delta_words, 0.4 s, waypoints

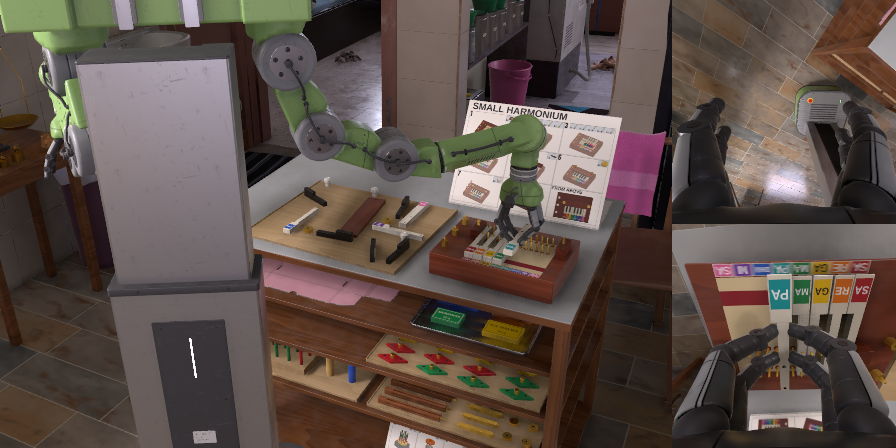R 395 829 1544, 0 100 0, -86 0 51, 7, tips 18 -12 145, 18 11 145, -18 11 145, -18 -12 145. L -668 704 1734, 0 100 0, 100 0 2, 126, tips 18 74 147, 18 -74 147, -18 -74 147, -18 74 147. Base. Camera 1715, -2 45 89, 100 4 0

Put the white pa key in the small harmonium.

R left 1 down 5 away 1 cw 1 close 7t500511495i500483492m500488495r500513495 L right 0 tipaway 0 B500500500
